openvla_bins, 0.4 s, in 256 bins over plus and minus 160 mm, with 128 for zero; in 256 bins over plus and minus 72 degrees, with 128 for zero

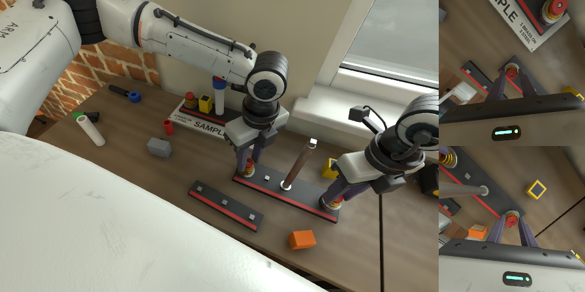R 279 119 473, 0 59 81, 98 -14 11, 37. L 76 42 527, 0 59 81, 85 -42 31, 37. Base. Head 28 54. Camera 515, 0 -59 -81

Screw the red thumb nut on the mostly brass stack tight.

128 128 128 128 127 127 1 128 128 128 128 127 127 0 128 128 128 128 128
